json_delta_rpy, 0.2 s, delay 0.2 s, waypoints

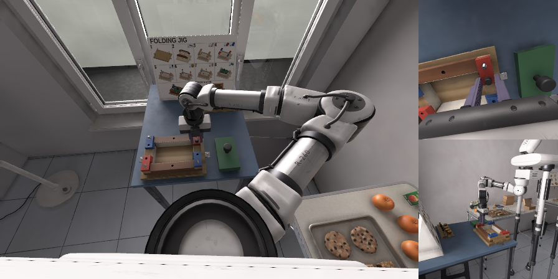R 623 62 77, 0 0 -100, 11 -99 0, 27. Base. Head 1 55. Camera 242 2 620, 58 1 -82, 2 -100 0

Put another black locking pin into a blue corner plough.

{"arm": {"position": {"x": 50.2, "y": -8.9, "z": 30.0}, "rotation": {"roll": -0.2, "pitch": 0.0, "yaw": -0.2}}, "base": {"forward": 0.1, "left": -0.3, "turn_left": 0.0}}
